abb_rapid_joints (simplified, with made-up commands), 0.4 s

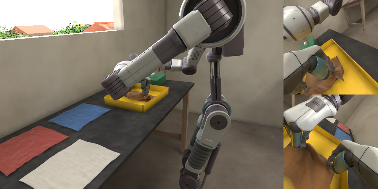R joints 19 42 -9 96 77 -83 -63, 557 -346 65, -1 1 -100, 26 97 0, 0, tips 20 52 153, 31 65 155, 6 63 154. L joints 60 8 -85 93 73 -58 -31, 413 -292 65, -1 0 -100, 32 95 -1, 0, tips 20 -48 154, 32 -63 155, 5 -61 154. Torso joints 569. Base. Camera 22 1040 565, 28 -90 -35, -96 -29 -3
T_ROB_R: MoveAbsJ [18.8,41.6,-9.3,95.8,76.7,-83.5,-62.9], v10, fine, tool0;
T_ROB_R: g_MoveTo 0.0;
T_ROB_R: Set_thumb [20.5,51.7,152.7];
T_ROB_R: Set_index [31.0,65.5,154.5];
T_ROB_R: Set_middle [6.0,63.2,154.0];
T_ROB_L: MoveAbsJ [60.3,8.5,-85.0,93.5,72.5,-58.0,-30.9], v10, fine, tool0;
T_ROB_L: g_MoveTo 0.0;
T_ROB_L: Set_thumb [20.4,-47.6,153.6];
T_ROB_L: Set_index [31.8,-63.1,155.0];
T_ROB_L: Set_middle [5.2,-61.4,153.8];
Set_torso [569.1];
Set_base [0.0,0.0,0.0];

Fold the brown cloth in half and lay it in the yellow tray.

T_ROB_R: Set_thumb [21.5,54.6,151.6];
T_ROB_R: Set_index [29.9,63.2,154.2];
T_ROB_R: Set_middle [6.0,62.7,153.8];
T_ROB_L: MoveAbsJ [59.4,9.5,-85.3,93.0,72.6,-57.2,-32.6], v40, fine, tool0;
T_ROB_L: g_MoveTo 0.2;
T_ROB_L: Set_thumb [24.2,-74.1,143.2];
T_ROB_L: Set_index [28.8,-45.6,147.2];
T_ROB_L: Set_middle [6.7,-54.0,149.7];
Set_base [0.0,-0.1,0.0];
